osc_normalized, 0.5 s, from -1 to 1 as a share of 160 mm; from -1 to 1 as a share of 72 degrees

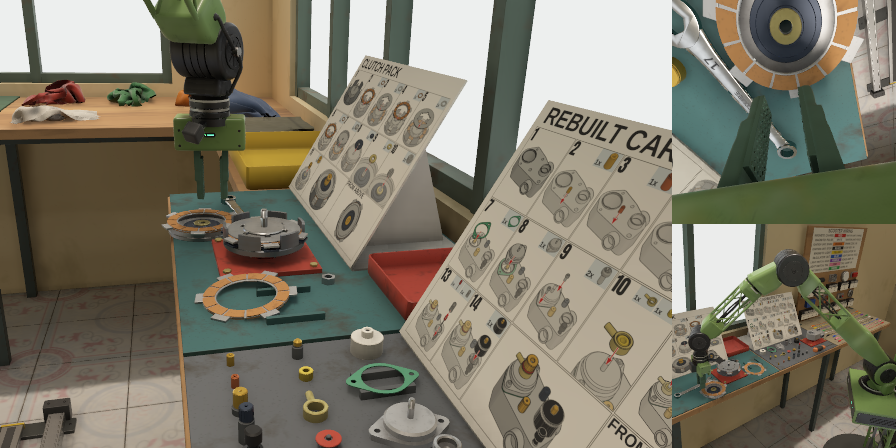R 878 259 845, 0 0 -100, -68 73 0, 27. Base. Camera 185 -480 1154, 77 54 -33, 58 -81 4

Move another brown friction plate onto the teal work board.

[-0.118, -0.598, 0.047, 0.000, 0.001, 0.094, 0.45, 0.000, 0.000, 0.000]
